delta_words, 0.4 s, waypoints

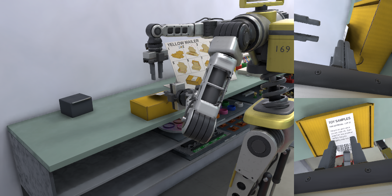R 24 325 1301, 0 100 0, 81 0 59, 30. L 64 391 1240, -45 12 88, 7 99 -10, 0. Base. Camera 487, -2 31 95, 100 7 0

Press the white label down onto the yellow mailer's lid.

R down 1 away 1 tipaway 0 L right 2 down 13 near 2 tipaway 0 close 1 B500500500
